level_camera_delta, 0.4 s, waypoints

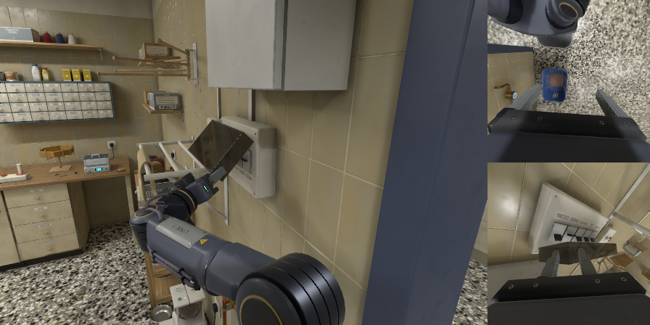R -74 225 644, 44 -17 88, -72 52 46, 37. L -323 285 143, 0 100 0, -92 0 -40, 110. Camera 1590, 0 28 96, 100 0 0

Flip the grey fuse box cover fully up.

R482452496510486529495 L500500500500500500500
